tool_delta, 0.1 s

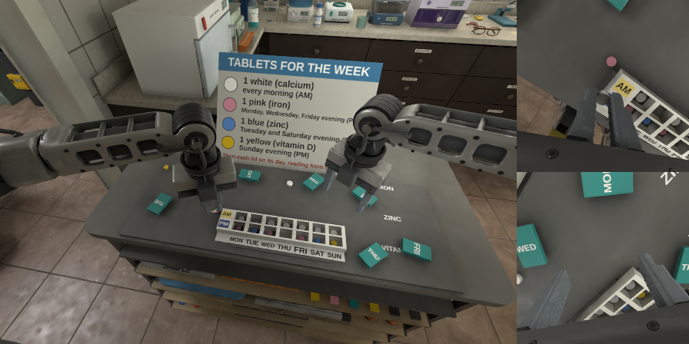R 195 430 328, 0 100 0, 70 0 -71, 76. L -100 431 299, -1 100 0, 97 1 24, 15. Base. Camera 509, 0 73 68, 100 0 0

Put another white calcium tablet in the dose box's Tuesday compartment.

R550515502500500510500 L485553502500500500495 B500500500
